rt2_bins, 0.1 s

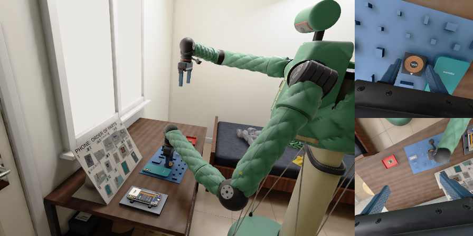R 681 81 504, 0 0 -100, 0 100 0, 110. L 685 230 32, 0 0 -100, -10 100 0, 55. Camera 262 1160 720, 36 -86 -36, -91 -41 6

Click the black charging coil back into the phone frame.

0 128 128 128 128 128 128 0 128 128 128 128 128 128 127
